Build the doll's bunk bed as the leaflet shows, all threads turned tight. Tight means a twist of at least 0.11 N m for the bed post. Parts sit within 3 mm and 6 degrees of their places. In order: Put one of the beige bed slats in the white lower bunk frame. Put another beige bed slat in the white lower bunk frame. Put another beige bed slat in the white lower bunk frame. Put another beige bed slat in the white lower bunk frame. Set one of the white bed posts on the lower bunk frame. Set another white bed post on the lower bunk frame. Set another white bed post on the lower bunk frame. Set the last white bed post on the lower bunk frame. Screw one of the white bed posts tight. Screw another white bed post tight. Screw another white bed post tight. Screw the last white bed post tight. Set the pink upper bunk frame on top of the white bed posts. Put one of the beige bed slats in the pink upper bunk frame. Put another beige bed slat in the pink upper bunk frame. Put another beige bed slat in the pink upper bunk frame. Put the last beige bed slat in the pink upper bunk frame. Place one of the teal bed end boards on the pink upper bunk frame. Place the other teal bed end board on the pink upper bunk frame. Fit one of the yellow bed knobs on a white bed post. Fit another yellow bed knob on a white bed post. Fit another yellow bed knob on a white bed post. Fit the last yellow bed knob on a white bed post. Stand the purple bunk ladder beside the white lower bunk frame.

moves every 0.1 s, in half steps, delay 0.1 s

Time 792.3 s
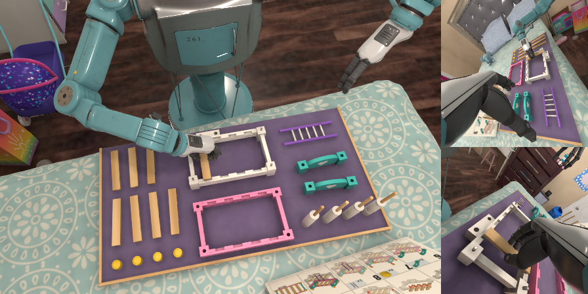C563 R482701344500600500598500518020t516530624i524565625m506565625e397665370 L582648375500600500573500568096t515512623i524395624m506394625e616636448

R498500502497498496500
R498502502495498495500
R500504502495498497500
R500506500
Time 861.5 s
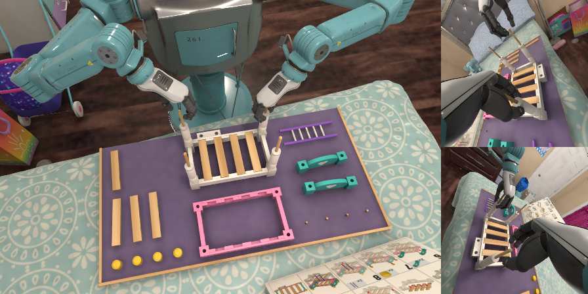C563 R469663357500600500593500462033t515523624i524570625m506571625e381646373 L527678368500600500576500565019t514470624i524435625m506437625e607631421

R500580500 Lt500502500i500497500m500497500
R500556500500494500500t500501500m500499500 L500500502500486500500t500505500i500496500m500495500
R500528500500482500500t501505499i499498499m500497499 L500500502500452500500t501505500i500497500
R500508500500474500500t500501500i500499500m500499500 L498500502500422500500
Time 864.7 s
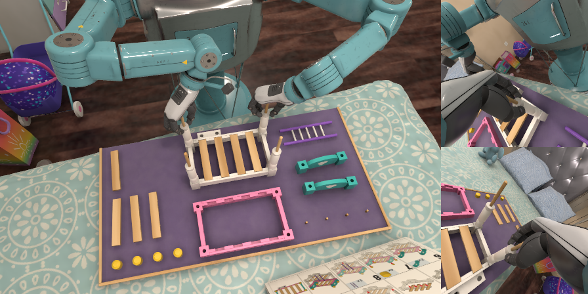C563 R470678357500600500412500452017t514531624i524563625m506563625e424611364 L527678367499600500592501461017t516470624i524438625m506437625e595633405

R500500500500504500500t500499500i500501500m500501500e513460516 L500500498500504498500t500501500i500499500m500499500e490506488
R502500500502448500500t500499500i500502500m500502500e492450522 L502502500500448498500t500501500i500498500m500498500e533498535
R500500502502408500500t500499500i500503500m500503500e466450523 L502500502498406498500t500502500i500498500m500498500
R498500502500392500500t500498500i500503500m500503500 L500500502500390500500t500503500i500498500m500497500
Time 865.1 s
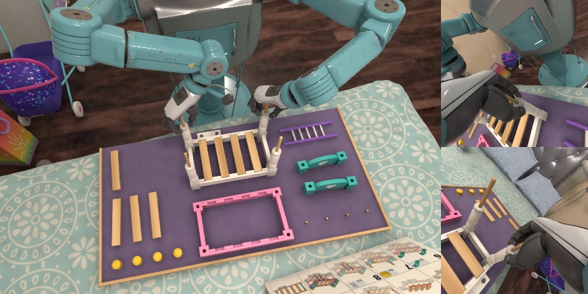C563 R470678357500600500418500442021t514529625i524564625m506564625e423601369 L527678367500600500596500472021t516471624i524436626m506435625e600632410

R498500502500392500500t501495500i500505500m500505500e417504503 L498500500500390500500t500505500i499495500m500495500
R498500500500402500500 L498500500500400502500
R500498500500410500500 L498498502498410502500t499502500
R500498500500414500500 L498498502498414500500
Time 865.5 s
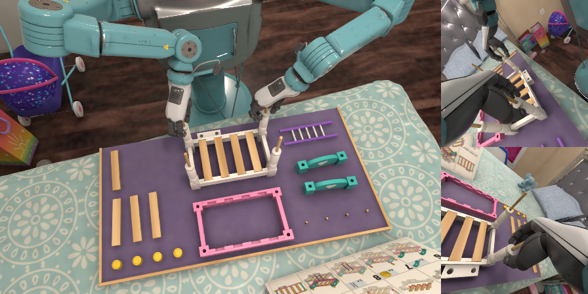C563 R469678357500600500481500402030t514524625i524569625m506569625e405603370 L527678367501600501589499546030t516476624i523431626m506430625e606628421

R498500500500416500500e406520522 L498500502500414500500
R498502498500414500500 L498500500500412502500
R498500500500412500500 L498498500498410502500
R498502498502410500500e423528533 L498500498498408500500
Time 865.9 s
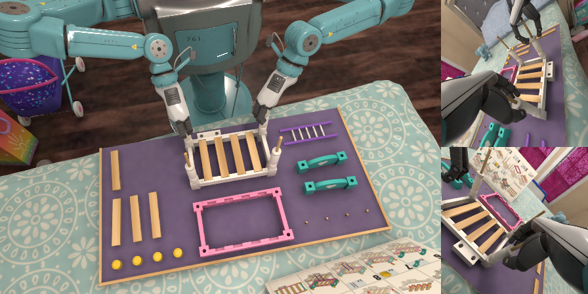C563 R469678358499600500544500410031t514524625i524570625m506570625e386609375 L527678368500600501544499590031t515476624i523430626m506430626e604624418

R498502498502412500500 L498500498498412500500
R498500498502420500500 L500498498500418500500
R500500498502426500500 L500500500500422500500
R499500496500426498500 L498500500502424500500e432484440
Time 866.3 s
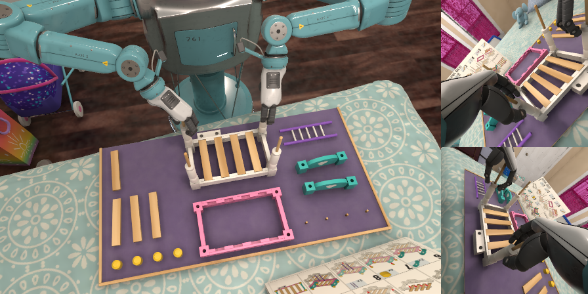C563 R469678358499600500588501452031t514524625i524570625m506570625e378613380 L527678368499600500483500598031t515476624i523430626m506430626e593621405

R499498496500424498500e495552485 L498500500502424500500e429480446
R500498498500422500500t501503500i500499500e505570475 L498500498502424498500t500498500i501502500m500502500e429458456
R500502498500412500500t501507500i500494500m500494500 L498502498502416498500t500494500i501506500m500506500e414430467
R500502498500402500500i500490500m500490500 L500500500502402500500e403418480
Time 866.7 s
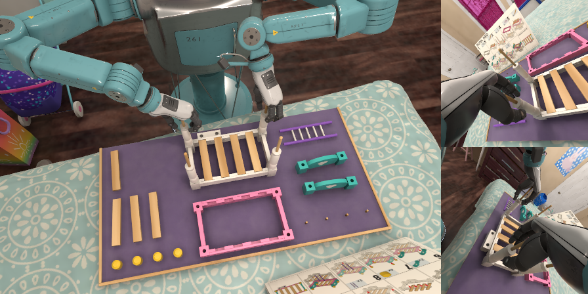C563 R469678357499600500600501507030t515525625i524569625m506570625e379625375 L526678368500600500433500574029t515475624i524431626m506431626e577612396

R502500500500394500500t500505500i500495500m500496500 L500500500500394500500t500495500i500506500m500506500e404426487
R502500500500390500500t500504500i499500500m500501500 L500498498500390500500t500496500i499505500m500501500e421456488
R500500500500416500500t500502499i499498499m500499499 L500498498500418498500t500499499i499502499m500501499
R502502498500460500500t500505498i499496499m500496499 L500502498500462500500t501495499i499502499m500503499
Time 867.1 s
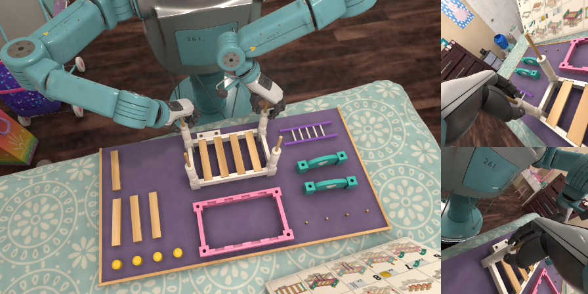C563 R469678357500600500568500574020t516530625i524565626m506565625e393629366 L527678367500600500400500506019t515470625i524437626m507435626e561603393

R500500500498518500500t500509497i499493498m500494498 L500500502500520500500t501492497i499503498m500506497
R498500502498572500500t500508498m500496499 L501500504500572500500t501494498i500502499m500505498
R498500500498602500500i500495499 L498500502500602500500t500494498
R500500500500608500500t502509498m500496499e429474546 L500498502500608500500t499493499i500503500
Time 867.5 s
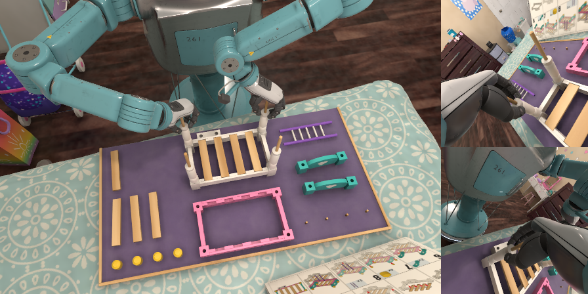C563 R469678357500600500583500555017t514531624i524563625m506563625e385628371 L527678367500600500405500530017t516470624i524438625m507436625e567602396

R500500500500602500500i499495499e447456543 L500498502500602500500t499491498m499504499
R500500502500592498500 L502500502500592500500i499503499
R500500502500584498500 L502500502500584500500t498490497i499505498m500506498
R500500502500580500500 L502500502500580500500
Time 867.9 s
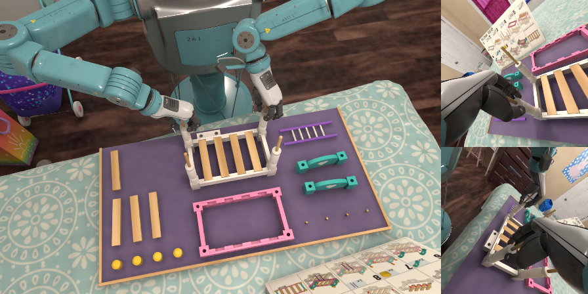C563 R469678357499600500599501487017t515531624i524563625m506563625e376620378 L526678368500600500449500586017t517469624i524438625m506437625e582603404

R500500502500578500500 L502500500500578500500
R500500502500578500500 L504498499500578502500
R500500502500582498500e529494480 L504500499500582502500e569528562
R502500500500590498500 L504500499500588500500
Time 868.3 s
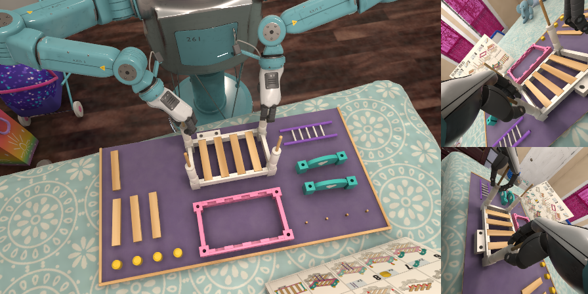C563 R469678357499600500576501435017t515531624i524563625m506563625e380616377 L527678368500600501504499600017t516469624i524438625m507437625e597608415

R502500500500590498500 L504500499500588500500
R502500500500582500500e577476467 L504500499500582502500e529516537
R502500500500576500500 L504500499500576502500
R502500500500574500500e583476474 L504500497500572502500t497491497i499504499
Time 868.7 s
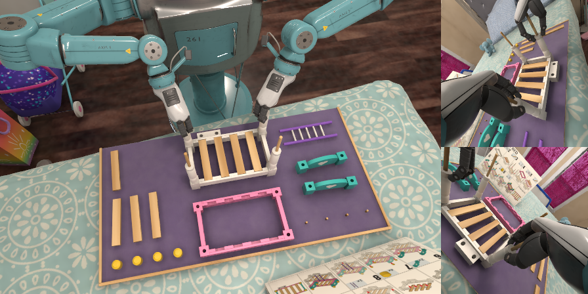C563 R469678357500600500523500403017t515531624i524563625m506563625e395612370 L527678368501600501562499579017t516469624i524438625m507436625e603612423

R502500500500574500500 L501500496500574502500e515558491
R502500500500576500500 L501498496498576502500e510580478
R502502500502582502500e579488487 L502500498500582502500
R500502500502594502500e588468502 L502500498500594500500e476546450
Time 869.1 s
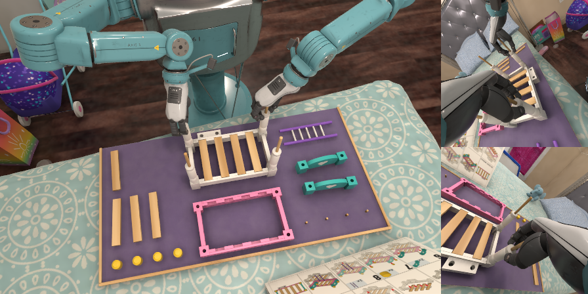C563 R470678357500600500468500405017t515531624i524563625m506563625e412609366 L527678368500600500594500534017t515469624i524439625m507437625e605624419

R500500498500604500500e590450516 L500500498500604500500
R500500498498608500500t503509497e578472512 L500500498500610500500
R500500498500594500500 L498500498500596500500
R500502500500552500500 L498500498502554500500
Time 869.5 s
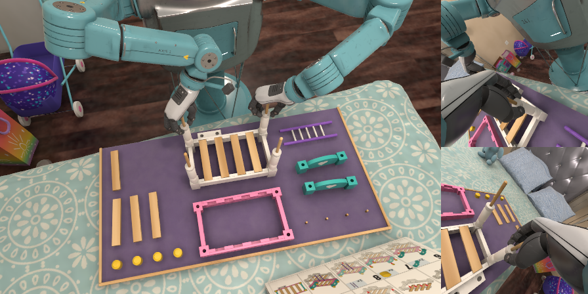C563 R470678357500600500412500453017t515531624i524563625m506563625e427604368 L527678368500600499592500461017t515470624i523439625m507437625e595630405

L498498498
hold
hold
R502500498t501505499i499496499m500498499 L500500498t499494499i500502500m500503499
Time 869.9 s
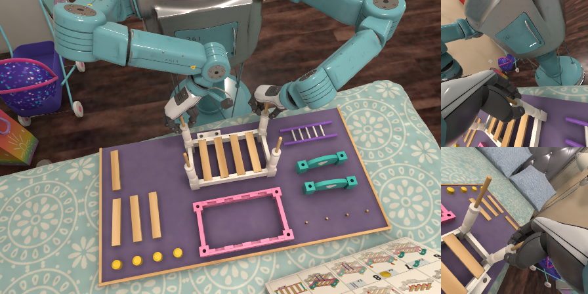C563 R470678357500600500406500466017t516531624i524563626m506563625e428604367 L527678367500600500585500448017t515470624i523439625m507437625e593630403

R502500498502492500500t500501500i500499500m500499500 L499500496500492500500t500499500i500501500m500501500
R500500498502454500500t500499500i500501500m500501500 L499500496500454500500t500501500i500499500m500499500
R500500500500414500500t500499500i500502500m500502500e459482508 L502500498500412498500t500501500i500498500m500498500e552488559
R498498502498396498500t500498500i500503500m500502500 L502500502500394498500t500502500i500498500m500497500
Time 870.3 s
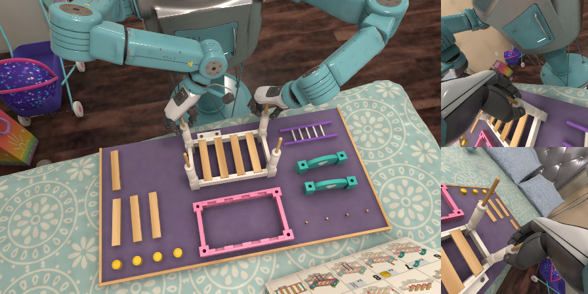C563 R470678357500600500422500438020t516529624i524564626m506564625e424603368 L527678367501600500597499478020t515471624i524437625m507435625e599629409

R498500502500394500500t500498500i500503500m500503500 L500500502498394500500t500503500i500498500m500497500e545470569
R498500500500404500500t500495500i500505500m500505500 L498500500498402502500t500504500i500495500m500496500e529458556
R498500500500414500500t499496500 L498498500498412502500i499494500
R498500500500420500500e417508516 L500498502500420502500t500502500i500496500
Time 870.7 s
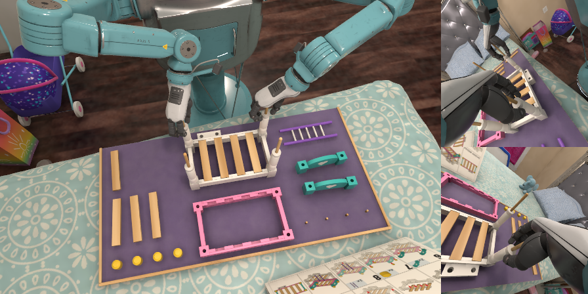C563 R470678357500600500483500402029t516525624i524569626m506569625e407602370 L527678367501600500588499548028t515475624i524432625m507431625e605622421

R498500500500422500500 L500500502500422502500e496462513
R500500500500424500500 L498500502500422500500
R498500498500422500500t500499500 L498498500500420500500
R498502498502414500500e416530530 L498500498500412500500e469474463
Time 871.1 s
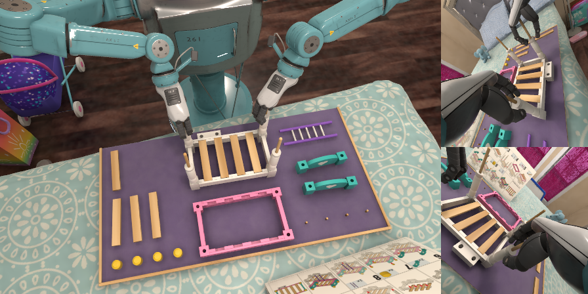C563 R469678357499600500539500408031t515524624i524570626m506570625e390607374 L527678368501600500548499588030t515476624i524431625m507430626e603615421

R498502498502408500500e431514535 L498500498498406500500
R498500498500414500500 L498498498498412500500
R498498498500422500500 L500498500500422500500
R500500498502426500500 L500500498500426500500e437476447
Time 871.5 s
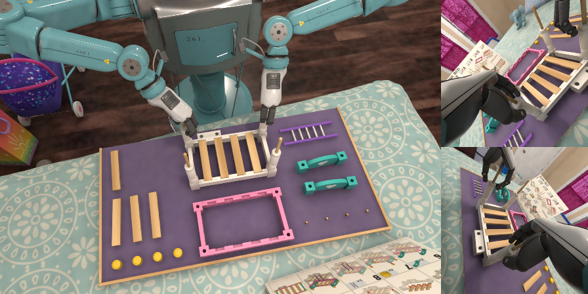C563 R469678357499600500586501449031t515524624i524570626m506570625e379609380 L527678367500600500486500599030t515476624i524431625m507430626e593610409

R501500496500426498500e486548490 L498502498500426500500
R502498498500424498500e492580477 L498500500500424500500
R498502498500422500500t500502500i500497500m500498500e505586471 L498502498502422500500t500498500i500502500m500503500
R498500498500412500500t500507500i500494500m500492500 L500500498502412500500t500495500i500505500m500506500
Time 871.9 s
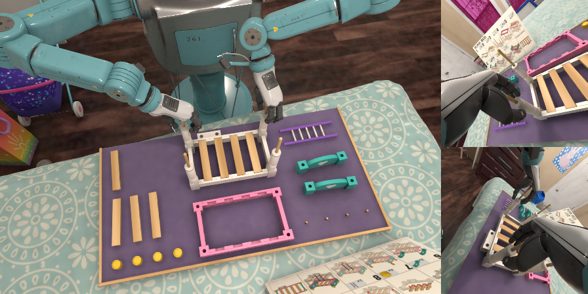C563 R469678357500600500600500502031t515524624i524570626m506570625e378623376 L527678367500600500436500577030t515475624i524431625m507431626e579607399

R500500500500400500500t500510500i500494500m500495500 L498500500500400500500e422482466
R502500500500392500500t500504500i500494500m500495500 L500500500500394498500t500496500i500505500m500506500e413460480
R502502500500392500500t500503500i500498499m500500499 L500500498500394498500t500496500i500505500m500501499e426474483
R502502500500424500500t500501499i500497499m500498499 L498500498500426500500i500501500
